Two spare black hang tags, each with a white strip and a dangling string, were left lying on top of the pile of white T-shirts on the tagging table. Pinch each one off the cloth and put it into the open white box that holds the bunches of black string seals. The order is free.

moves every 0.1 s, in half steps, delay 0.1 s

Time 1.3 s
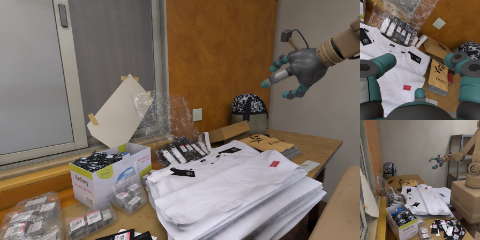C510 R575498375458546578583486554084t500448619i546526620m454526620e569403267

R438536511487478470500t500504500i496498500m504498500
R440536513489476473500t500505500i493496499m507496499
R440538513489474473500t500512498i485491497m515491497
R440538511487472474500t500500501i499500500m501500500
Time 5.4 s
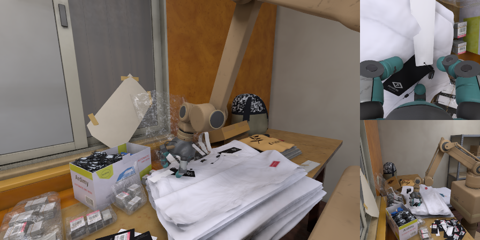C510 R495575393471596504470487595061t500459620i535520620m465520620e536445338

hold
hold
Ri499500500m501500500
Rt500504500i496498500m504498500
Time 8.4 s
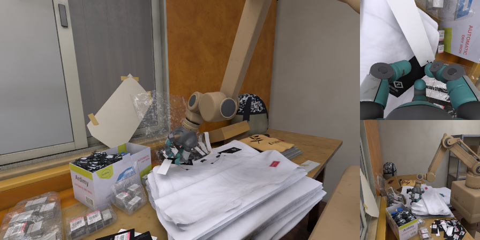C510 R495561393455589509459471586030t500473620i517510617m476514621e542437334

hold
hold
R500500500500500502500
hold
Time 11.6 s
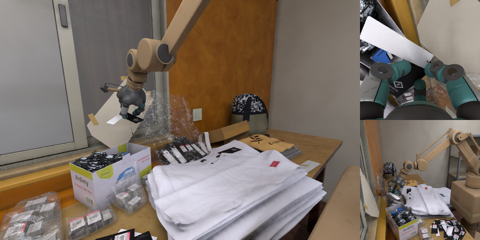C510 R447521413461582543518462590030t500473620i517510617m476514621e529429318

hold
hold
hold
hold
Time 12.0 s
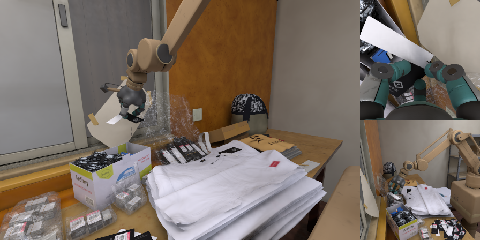C510 R447521413461582543518462590030t500473620i517510617m476514621e529429318

hold
hold
hold
hold
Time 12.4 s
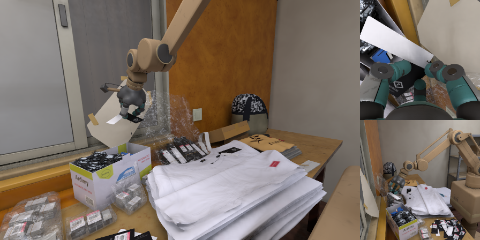C510 R447521413461582543518462590030t500473620i517510617m476514621e529429318

hold
hold
hold
hold
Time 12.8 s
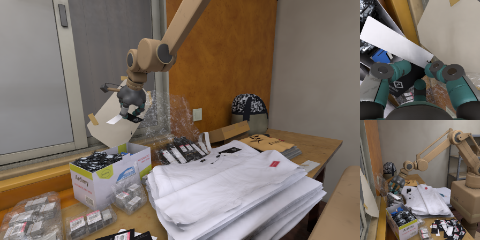C510 R447521413461582543518462590030t500473620i517510617m476514621e529429318

hold
hold
hold
hold
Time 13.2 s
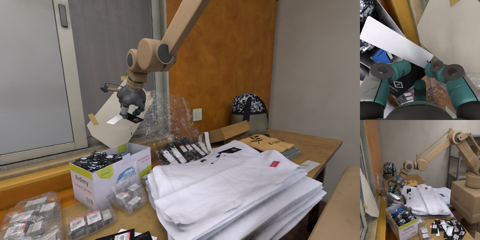C510 R447521413461582543518462590030t500473620i517510617m476514621e529429318

hold
hold
hold
hold
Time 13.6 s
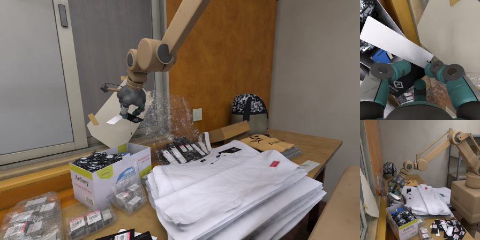C510 R447521413461582543518462590030t500473620i517510617m476514621e529429318

hold
hold
hold
hold
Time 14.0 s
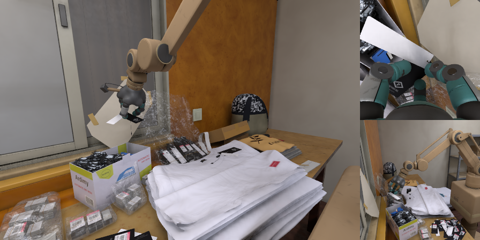C510 R447521413461582543518462590030t500473620i517510617m476514621e529429318

hold
hold
hold
hold
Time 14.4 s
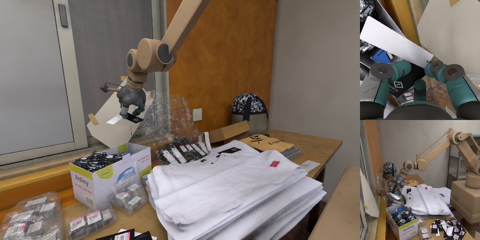C510 R447521413461582543518462590030t500473620i517510617m476514621e529429318

hold
hold
hold
R497514494
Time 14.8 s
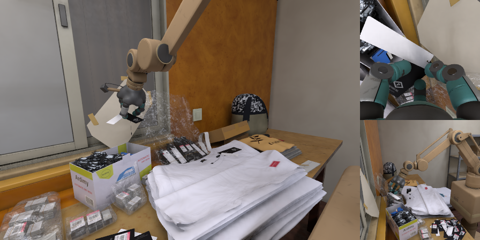C510 R447521413461582543518462590030t500473620i517510617m476514621e529429318

R493532489
R491552489
R495564491
R498570496
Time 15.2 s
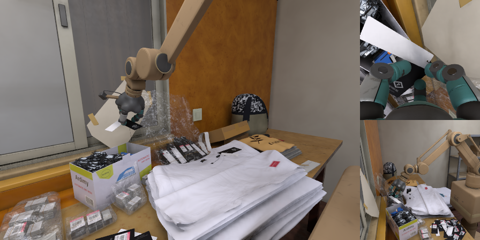C510 R446529411461582543518461590030t500473620i517510617m476514621e527431319

R502570498
R504568502
R506562505
R505550507
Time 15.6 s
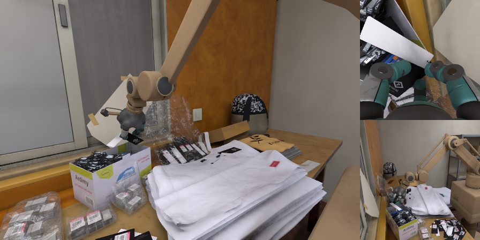C510 R446544411461582543518461590030t500473620i517510617m476514621e522439324

R505538507
R504526504
R502516502
R502508502
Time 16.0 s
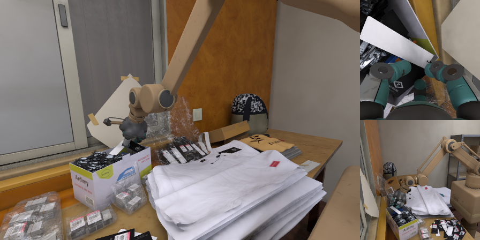C510 R447552412461582543518461590030t500473620i517510617m476514621e520444327

hold
hold
R500498498
hold
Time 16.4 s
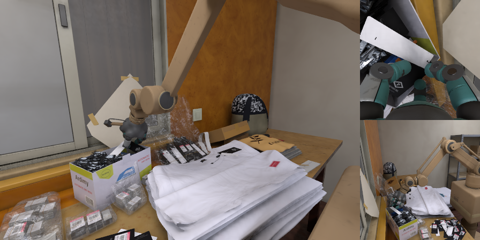C510 R447553413461582543518462590030t500473620i517510617m476514621e520445328

hold
hold
R500498498
hold
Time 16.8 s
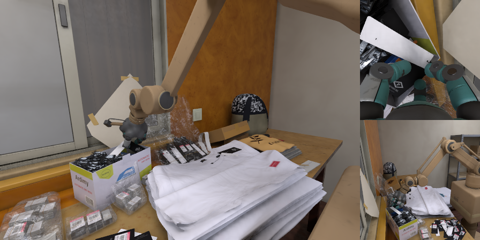C510 R447553412461582543518462591030t500473620i517510617m476514621e520445328

R500498500
hold
hold
hold
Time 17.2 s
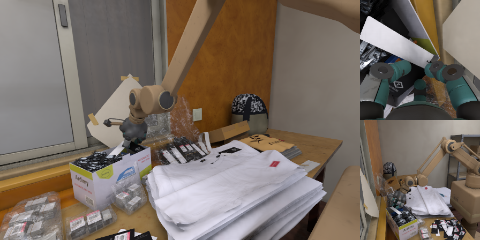C510 R447552412461582543518462591030t500473620i517510617m476514621e520445328

hold
hold
hold
hold
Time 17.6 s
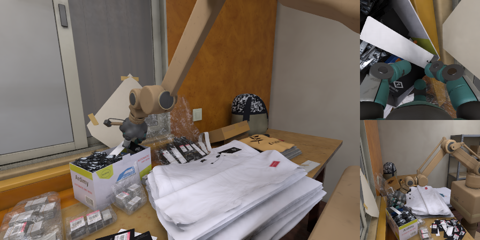C510 R447552412461582543518462591030t500473620i517510617m476514621e520445328

hold
Ri501500500
Rt500502499i504502501m504498497
Rt500498499i508504502m499500498
Rt500496500i510505503m497502499
Rt500496500m496502499
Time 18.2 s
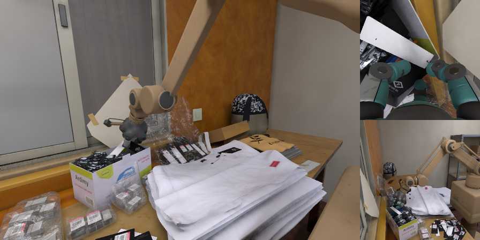C510 R447552412461582543518462591034t500472619i521512618m475514620e520445328

Rt500496500i505503501
Rt500498500
hold
R500500498
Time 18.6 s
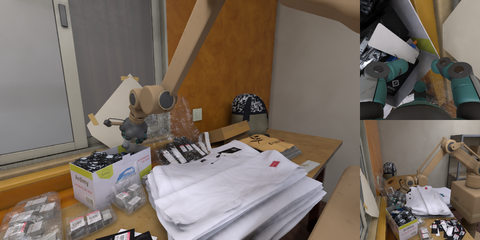C510 R447552412461582543518462591043t500468620i527516620m472516619e520445328

R500502498
hold
hold
R502500500
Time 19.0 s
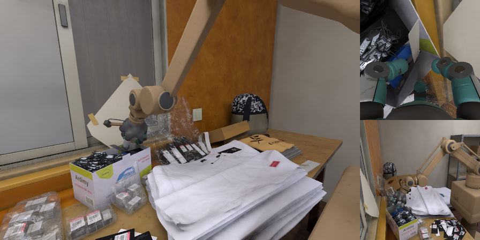C510 R447553412461582543518462590044t500468620i528516620m472516619e520445328

hold
hold
R504476500t500499500i501501500m499501500
R512454503t500495500i504503500m496502500
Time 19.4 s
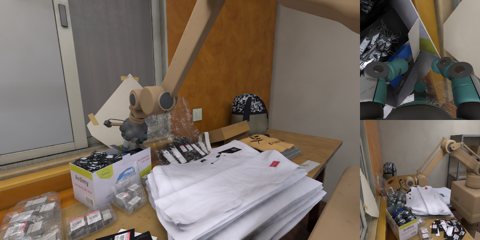C510 R447553412461582543518462591044t500468620i528516620m472516619e520445328

R533438508498500496500t500492500i507504500m493504500
R555432512497498490500t500490500i510506500m491505500
R577438517496498483500t500489500i511506500m490506500
R592448520496498479500t500488500i511507500m489506500
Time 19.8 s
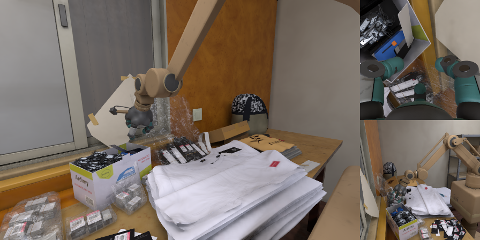C510 R456540414465584541515462591060t500459620i534520620m466520619e526437325

R600462523495498475500t500490500i510506500m490506500
R602470526495496475500t500493500
R604480526495496475500
R606486526495498475500i502501500
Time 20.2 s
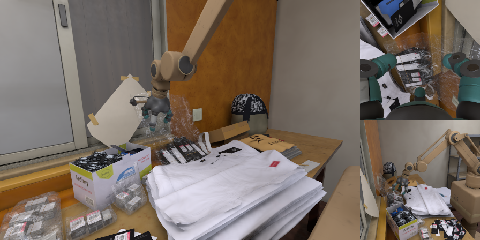C510 R476532419479590537507464593082t500448620i545526620m456526619e535430323

R606492526493498475500
R606498526493496477500
R606502526493496477500
R606506526493496477500
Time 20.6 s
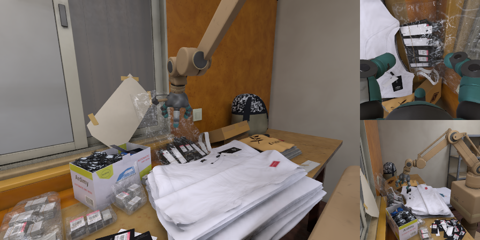C510 R499531424493595532499468595084t500447620i545526620m454526619e542428325

R606510526491498475500
R606516526491498475500
R604522526491496477500
R604526526491496477500
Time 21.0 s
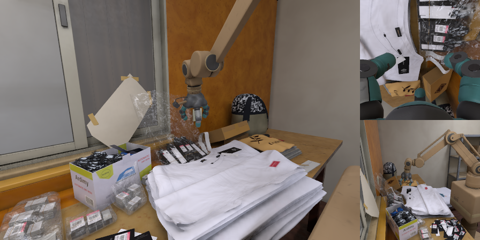C510 R521533430509596526491475596085t500447620i546526620m454526619e547429329

R602532526491496477500
R598540525489496477500
R592550524488498479500
R586556524490498481500
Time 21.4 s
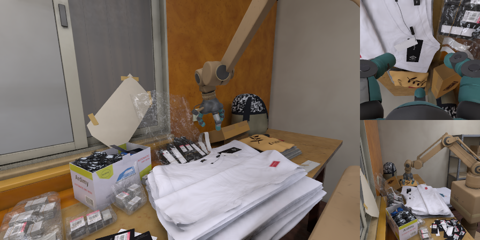C510 R542541435523595519485485598085t500447620i546526620m454526619e552435336

R568560518495498487500
R549560512
R527550507
R515538506
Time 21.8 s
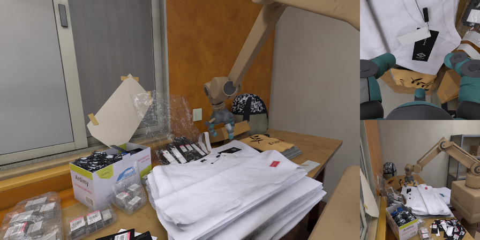C510 R556553438530594516483489598085t500447620i546526620m454526619e555444344

R506520503
hold
R500500498
hold
R500500500t500502500i499499500m502499500
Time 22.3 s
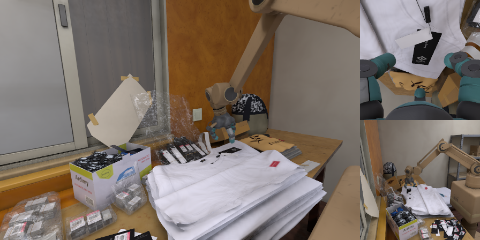C510 R557557439530594516483489598085t500447620i546526620m454526619e556448346

R507506507t500505500i496498500m504497500
R518516516
R527526525500498500500t500505500i496497500m504498500
R533532530t500502500m503498500
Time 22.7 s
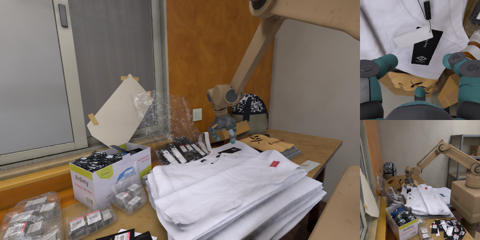C510 R559560441530594516483489598078t500451620i543525620m457525619e556449347

R533538530502498500500t500504499i495497499m505497499
R531540528502498502500t500501500i499499500m501500500
R528540523502498502500
R522538519
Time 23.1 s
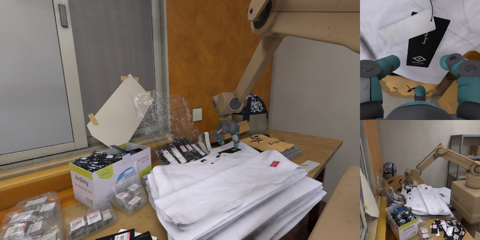C510 R566568447529594517481488598071t500454619i540523619m461523619e560458352

R515534512
R509526507
R504518502
R500510500
